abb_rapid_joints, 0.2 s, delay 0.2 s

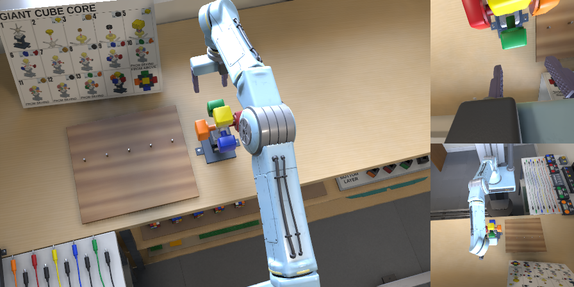R joints 7 65 12 42 -50 116 144, 697 -35 208, -35 -1 -94, 1 100 -1, 65. Torso joints 553. Base. Camera 82 234 1336, 36 -16 -92, -28 -96 6
MoveAbsJ [6.7,65.1,12.5,41.7,-50.1,116.1,143.8], vmax, fine, tool0;
g_MoveTo 65.4;
Set_torso [553.0];
Set_base [0.0,0.0,0.0];

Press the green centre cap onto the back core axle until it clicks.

MoveAbsJ [9.3,59.3,18.5,45.8,-46.7,98.9,154.8], vmax, fine, tool0;
g_MoveTo 71.7;
Set_base [0.0,-0.1,0.0];
